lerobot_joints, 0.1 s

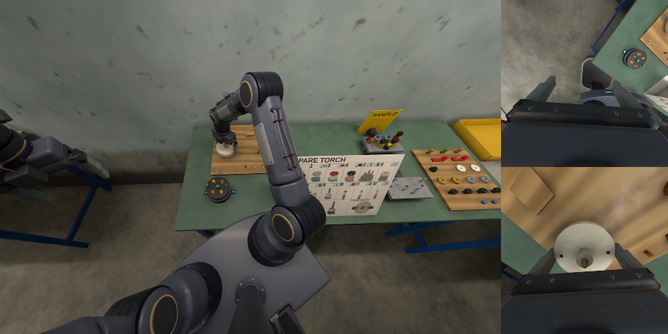R joints -1 56 -7 78 -20 46 75, 567 -215 56, 1 0 -100, -89 -45 -1, 108. L joints -14 4 1 92 -19 89 16, 385 225 409, 0 0 -100, 0 -100 0, 110. Torso joints 587. Base. Head -32 59. Camera 32 -36 765, 44 -27 -86, -52 -85 0
{"right_j1.pos": -1.3, "right_j2.pos": 56.4, "right_j3.pos": -6.9, "right_j4.pos": 78.2, "right_j5.pos": -20.0, "right_j6.pos": 46.0, "right_j7.pos": 74.9, "right_grip.pos": 98, "left_j1.pos": -13.9, "left_j2.pos": 3.8, "left_j3.pos": 1.1, "left_j4.pos": 92.3, "left_j5.pos": -19.4, "left_j6.pos": 89.4, "left_j7.pos": 16.1, "left_grip.pos": 100, "t1.pos": 587.0, "forward.pos": 0.0, "left.pos": 0.0, "turn_left.pos": 0.0, "pan.pos": -31.6, "tilt.pos": 58.9}

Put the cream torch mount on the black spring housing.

{"right_j1.pos": -6.2, "right_j2.pos": 49.5, "right_j3.pos": -6.4, "right_j4.pos": 89.9, "right_j5.pos": -22.4, "right_j6.pos": 43.4, "right_j7.pos": 73.4, "right_grip.pos": 89, "left_j1.pos": -13.9, "left_j2.pos": 3.8, "left_j3.pos": 1.1, "left_j4.pos": 92.3, "left_j5.pos": -19.4, "left_j6.pos": 89.3, "left_j7.pos": 16.1, "left_grip.pos": 100, "t1.pos": 587.2, "forward.pos": 0.1, "left.pos": -0.1, "turn_left.pos": 0.0, "pan.pos": -31.5, "tilt.pos": 58.9}
